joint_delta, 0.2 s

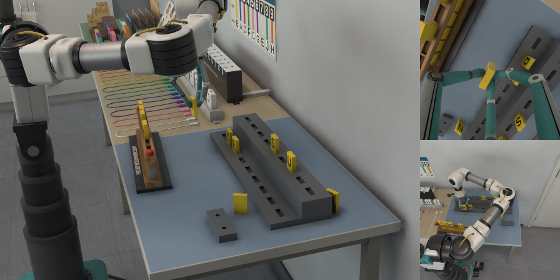R joints 100 38 -89 103 -84 94 -112, 475 -77 187, -1 1 -100, 100 -4 -1, 6, tips 0 -16 199, 6 4 198, -4 4 198. Torso joints 327. Base. Camera 140 -1666 813, 21 89 -42, 97 -25 -6

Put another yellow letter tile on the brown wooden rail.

R525550512621549516585494t500512496i492493496m508488495 B500500500
